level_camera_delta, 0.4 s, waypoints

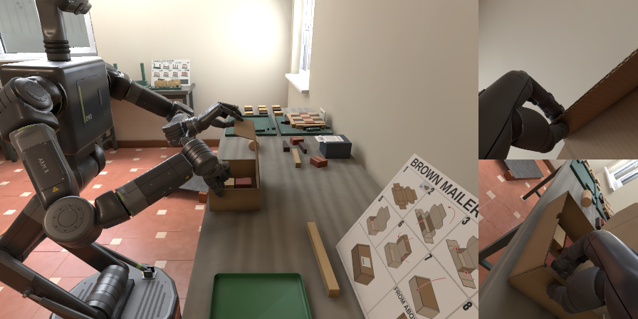R -69 454 821, 26 95 16, -1 -17 99, 4, tips 15 37 124, 23 55 126, 6 56 125, -10 42 56, -22 42 51. L -6 275 997, 92 32 22, -33 94 1, 0, tips 15 -39 124, 20 -51 126, 7 -51 124, -10 -43 56, -22 -41 51. Base. Camera 1304, -1 39 92, 100 2 0

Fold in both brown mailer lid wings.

R500500500500500500496t504526488i497485494m499487493r500499501l500500500 L492500500500500501500t503474488i499517492m499509496r500500500l501501501 B500500500
